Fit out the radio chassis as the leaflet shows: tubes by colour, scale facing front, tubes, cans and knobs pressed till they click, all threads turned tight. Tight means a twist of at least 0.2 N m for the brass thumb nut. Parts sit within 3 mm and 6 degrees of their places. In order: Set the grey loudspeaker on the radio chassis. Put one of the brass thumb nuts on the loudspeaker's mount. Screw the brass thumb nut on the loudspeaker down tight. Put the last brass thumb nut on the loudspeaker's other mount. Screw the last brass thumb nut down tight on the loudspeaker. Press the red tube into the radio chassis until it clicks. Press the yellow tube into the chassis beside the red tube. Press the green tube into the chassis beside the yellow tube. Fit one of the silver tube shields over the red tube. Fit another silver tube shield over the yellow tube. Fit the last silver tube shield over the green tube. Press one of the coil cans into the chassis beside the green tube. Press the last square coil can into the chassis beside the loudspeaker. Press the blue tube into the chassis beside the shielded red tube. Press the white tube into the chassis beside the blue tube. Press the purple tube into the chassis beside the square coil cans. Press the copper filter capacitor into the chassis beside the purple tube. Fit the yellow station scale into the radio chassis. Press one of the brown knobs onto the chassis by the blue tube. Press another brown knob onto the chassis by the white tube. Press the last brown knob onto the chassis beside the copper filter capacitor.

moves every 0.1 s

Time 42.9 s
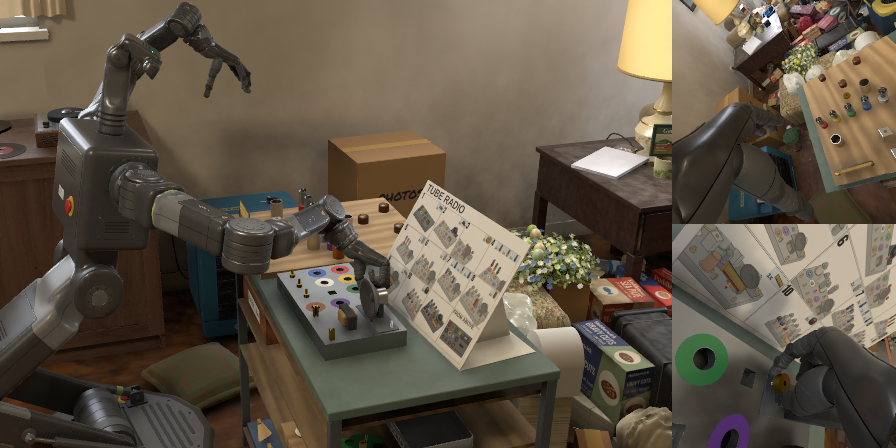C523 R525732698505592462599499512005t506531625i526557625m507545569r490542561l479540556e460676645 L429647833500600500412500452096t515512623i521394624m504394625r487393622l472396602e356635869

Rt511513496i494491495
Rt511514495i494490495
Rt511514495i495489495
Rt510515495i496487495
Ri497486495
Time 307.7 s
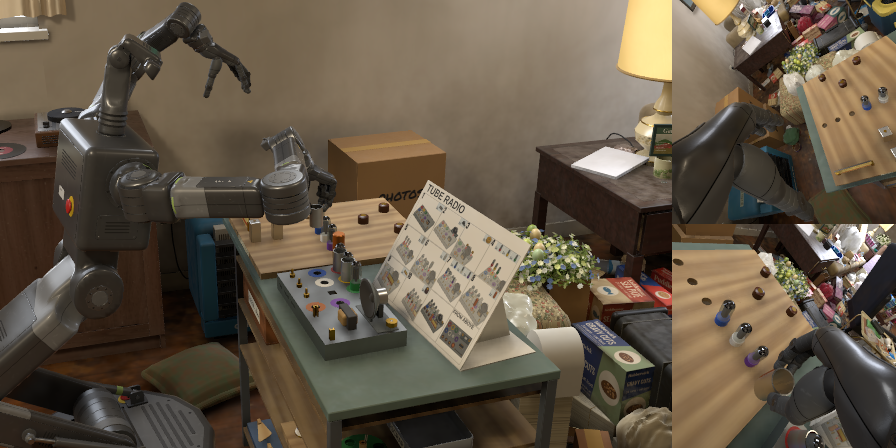C523 R492707770500600500576500565026t515526624i524566625m506567625r490542556l478541551e476663675 L429647833500600500412500452096t515512623i521394624m504394625r487393622l472396602e356635869

R521488452500510500500e485499461
R521489451500510500500e483500462
R521487450499510500500e482500464
R521489451499510500500e482501468
R522489451500510500500
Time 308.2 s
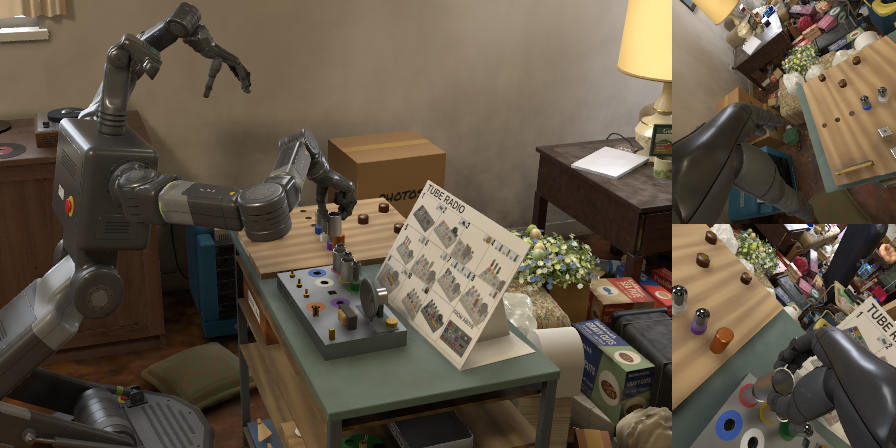C523 R502702747500600500586500552026t515526624i524566625m506567625r490542556l478541551e466663654 L429647833500600500412500452096t515512623i521394624m504394625r487393622l472396602e356635869

R521488452500510500500
R521490452499510500500
R518499457499509500500
R515509464500507500500
R509517479500504500500
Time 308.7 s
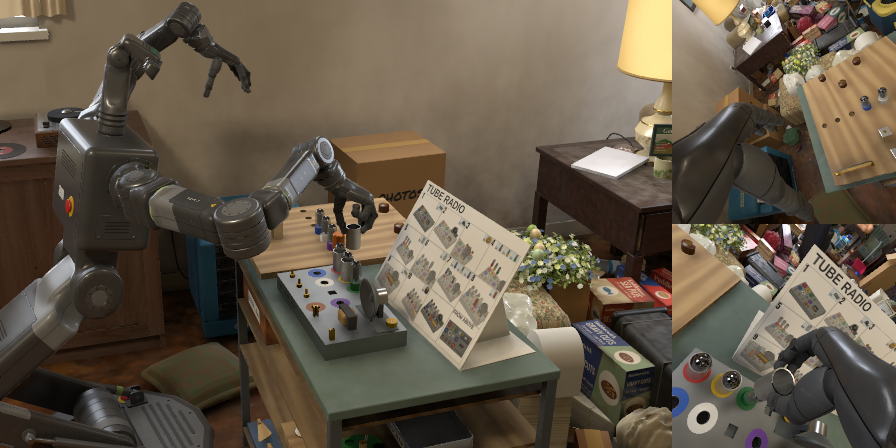C523 R513699722500600500593500536026t515526624i524566625m506567625r490542556l478541551e457666641 L429647833500600500412500452096t515512623i521394624m504394625r487393622l472396602e356635869

R503519493
R499512500
hold
R498498500500500499500
hold
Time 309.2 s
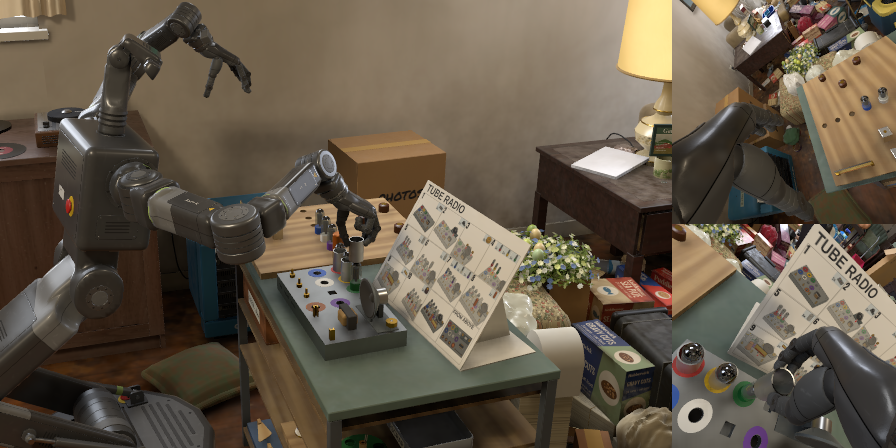C523 R515705718500600500594500534026t515526624i524566625m506567625r490542556l478541551e455667640 L429647833500600500412500452096t515512623i521394624m504394625r487393622l472396602e356635869

hold
R499499501
hold
R499499501
R498499502
R498499502
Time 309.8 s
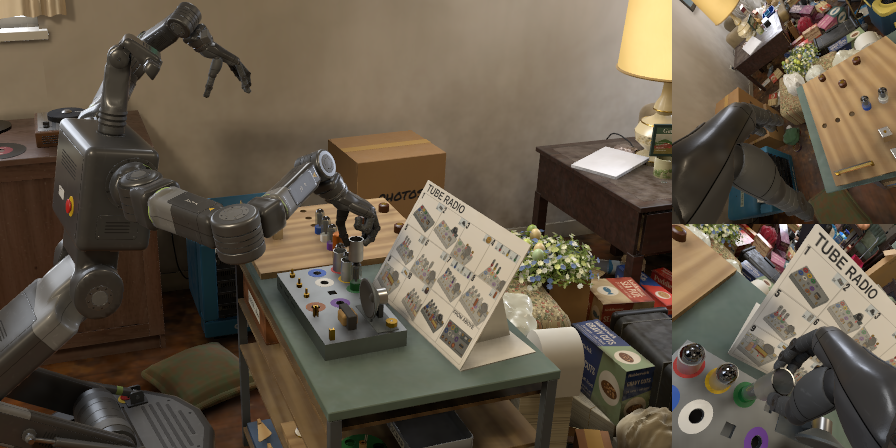C523 R515706719500600500594500534026t515526624i524566625m506567625r490542556l478541551e456667640 L429647833500600500412500452096t515512623i521394624m504394625r487393622l472396602e356635869

hold
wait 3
R500499500501500500500
R501501500
R500503500
R499504500t502527491r500501500
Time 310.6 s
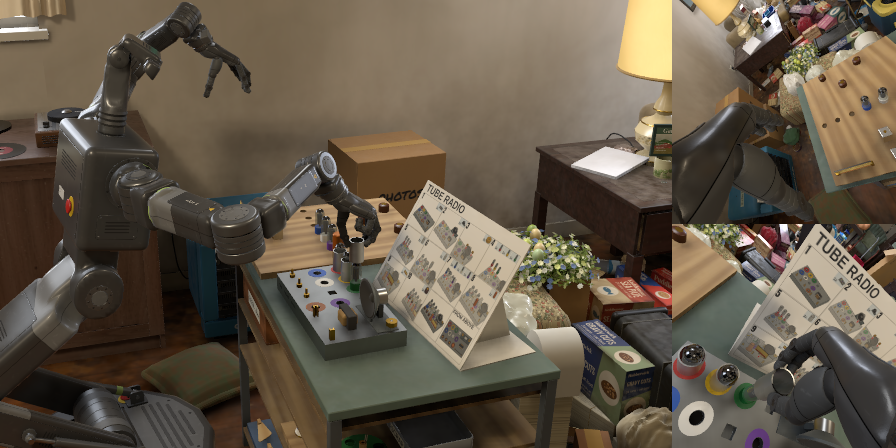C523 R515707719500600501594500534026t515526624i524566625m506567625r490542556l478541551e456668640 L429647833500600500412500452096t515512623i521394624m504394625r487393622l472396602e356635869

R499504500
R499504500
R499504500
R499504500
R499504500
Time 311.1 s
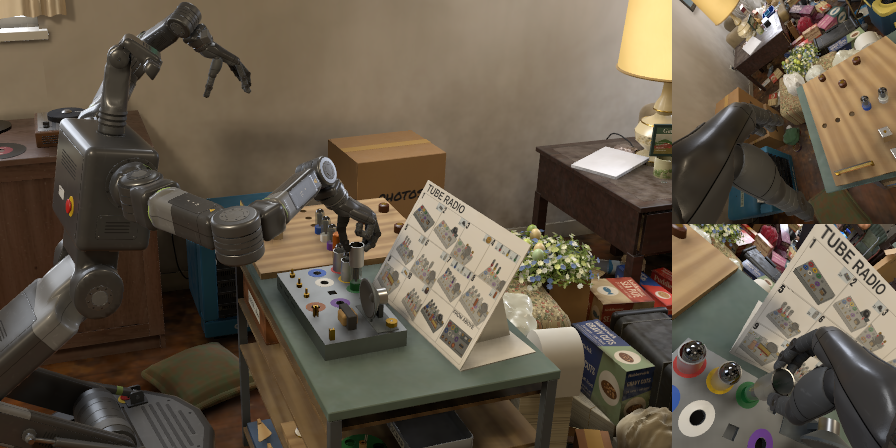C523 R515710719500600501594500534026t515525624i524566625m506567625r490543556l478541551e455668640 L429647833500600500412500452096t515512623i521394624m504394625r487393622l472396602e356635869

R499504500
R498504500
R498504501
R499504501
R499504500
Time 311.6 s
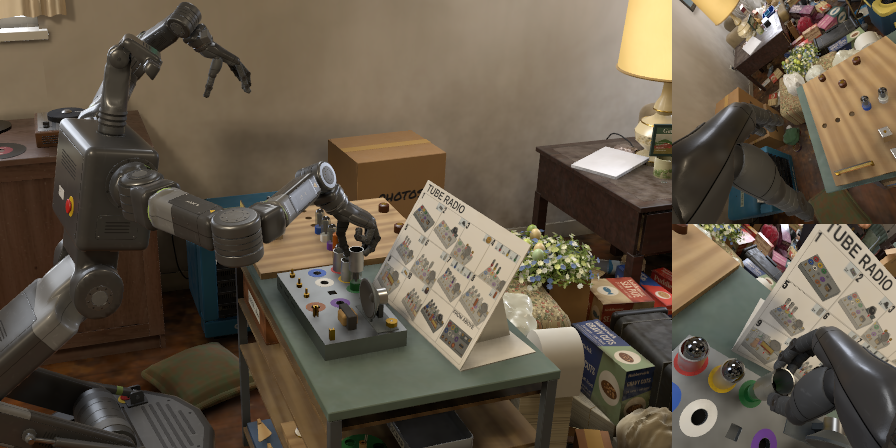C523 R515713719500600501594500534026t515525624i524566625m506567625r490543556l478541551e455669640 L429647833500600500412500452096t515512623i521394624m504394625r487393622l472396602e356635869

R499504500
R499504500
R499504500
R499504500
R499504500
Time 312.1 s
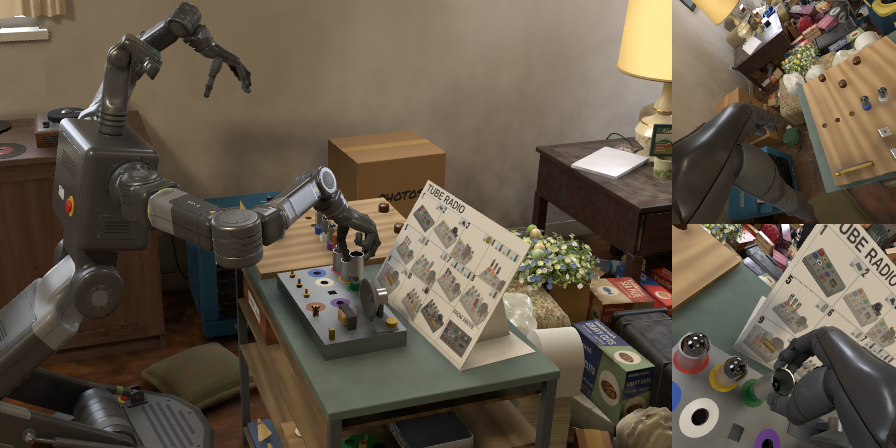C523 R515715719500600501594500534026t515525624i524566625m506567625r490543556l478541551e455670640 L429647833500600500412500452096t515512623i521394624m504394625r487393622l472396602e356635869

R499504500
R499504500
R499504500
R499504500
R499504500
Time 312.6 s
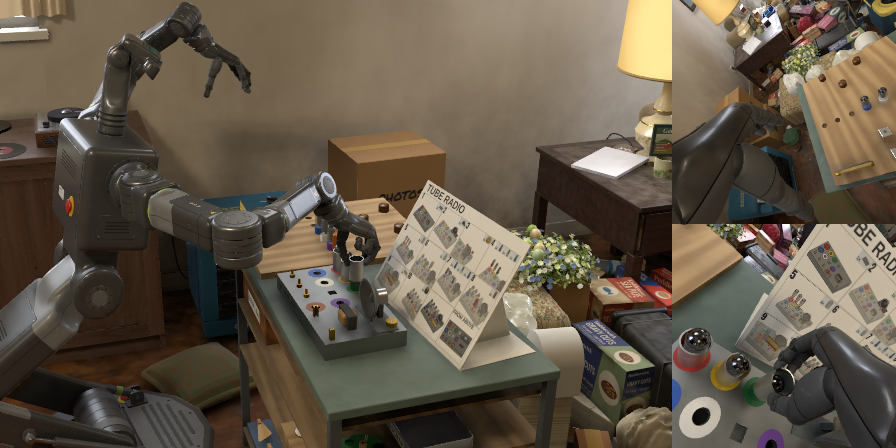C523 R515718719500600501594500534026t515525624i524566625m506567625r490543556l478541551e455670640 L429647833500600500412500452096t515512623i521394624m504394625r487393622l472396602e356635869

R499504500
R499504500
R499504500e501497501
R499504500
R499503501500500500500
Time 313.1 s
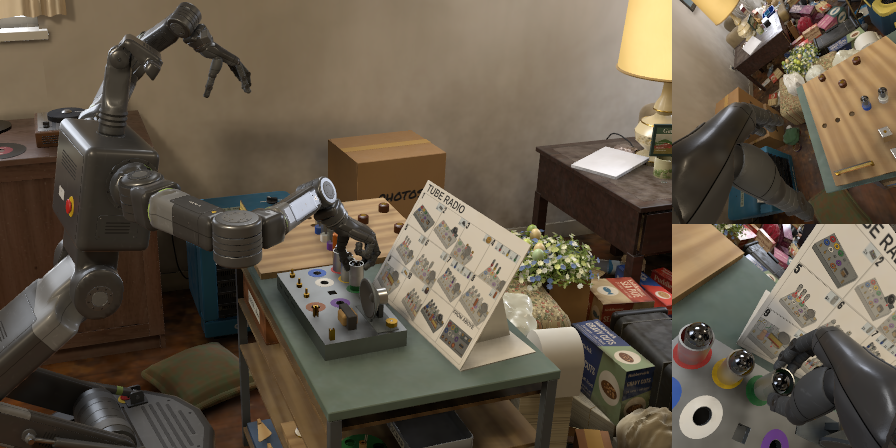C523 R515721719500600501594500534026t515525624i524566625m506567625r490543556l478541551e455670640 L429647833500600500412500452096t515512623i521394624m504394625r487393622l472396602e356635869

R498504500
R499504500
R499504500
R499504500
R499504501
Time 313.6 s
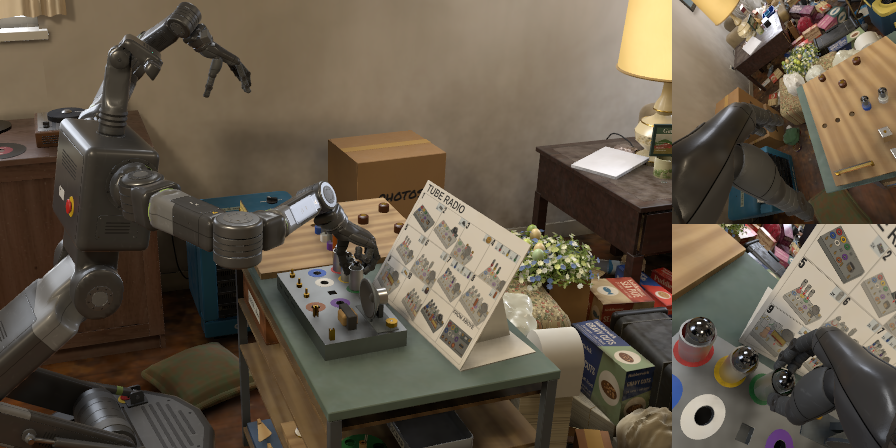C523 R515724719500600501594500534026t515525624i524566625m506567625r490543556l478541551e455670640 L429647833500600500412500452096t515512623i521394624m504394625r487393622l472396602e356635869

R499504501
R499502500
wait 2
R499502500t501518495i499490497m500492497
Rt500504499i500498499m500498499
Rt500499500i500501500m500501500
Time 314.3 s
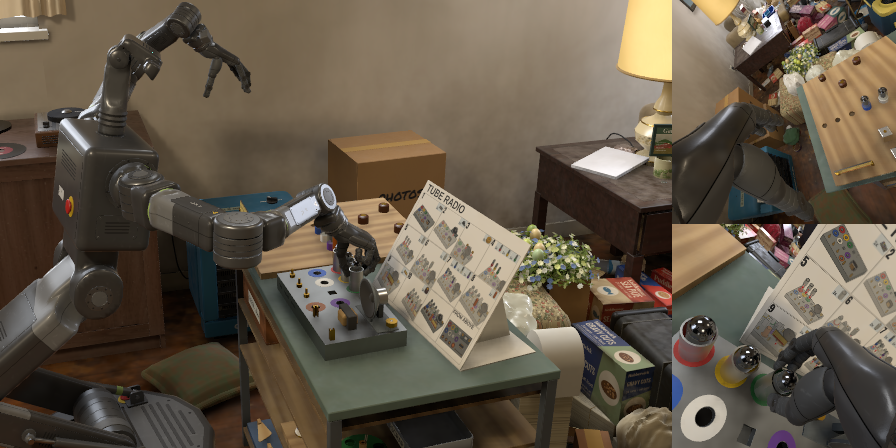C523 R515725719500600501594500534027t515525624i524566625m506567625r490543556l478541551e456671640 L429647833500600500412500452096t515512623i521394624m504394625r487393622l472396602e356635869

R498501499t500499500i500502500m500502500
R498491499t500499500i500502500m500502500
R498479500
R494466505500497500500t500495500i499505500m500505500r500499501l500499501
R487463511500493500500t500496500i499505500r500497503l501498503
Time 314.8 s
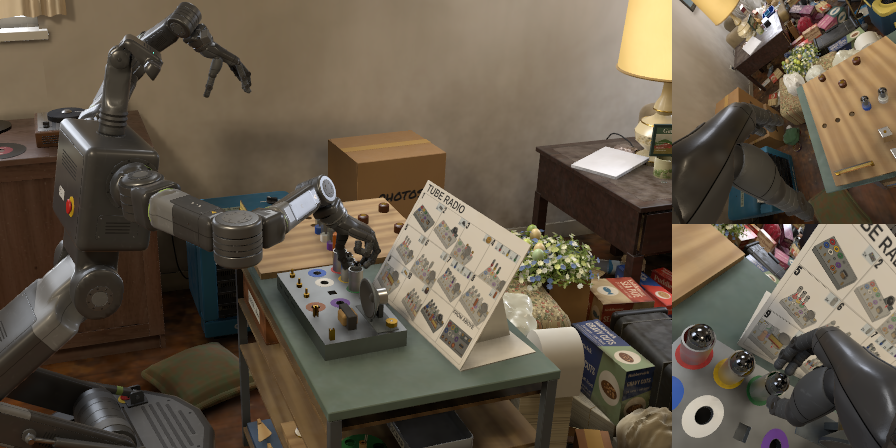C523 R514718720500600501594500535034t515522624i524570625m506571625r490542556l478541551e455670640 L429647833500600500412500452096t515512623i521394624m504394625r487393622l472396602e356635869

R478474519500488500500r500498506l501498505
R470491526500484500500
R467500529500482500500r500500503
R466501529500482500500r500500502l500500502
R467501529500482501500r500500502e508496509
